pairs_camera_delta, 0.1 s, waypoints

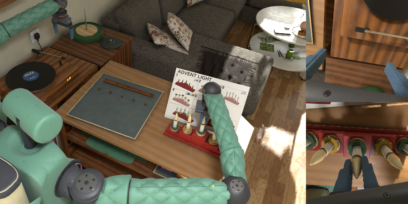R 263 99 1647, -7 73 68, 98 17 -9, 18. L -546 -417 1955, -6 73 68, -87 -37 32, 110. Camera 1361, 6 -73 -69

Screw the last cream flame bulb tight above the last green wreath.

R: position x=+0 y=+0 z=+1 rotation rx=-1.7 ry=+19.2 rz=+18.1 grip=-9 | L: position x=+0 y=+0 z=+0
